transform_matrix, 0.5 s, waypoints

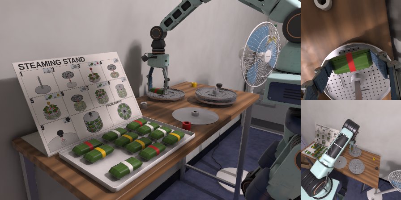R 620 -63 59, 0 0 -100, 99 -12 0, 89. Base. Camera 11 917 379, 53 -79 -31, -83 -56 1
matrix: 0.119 0.993 0.002 0.620 0.993 -0.119 -0.003 -0.063 -0.003 0.002 -1.000 0.059; gripper: 0.089
base: 0.000 0.000 0.000

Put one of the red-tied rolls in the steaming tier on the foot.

matrix: 0.102 0.995 0.000 0.619 0.995 -0.102 -0.004 -0.062 -0.004 0.001 -1.000 0.044; gripper: 0.084
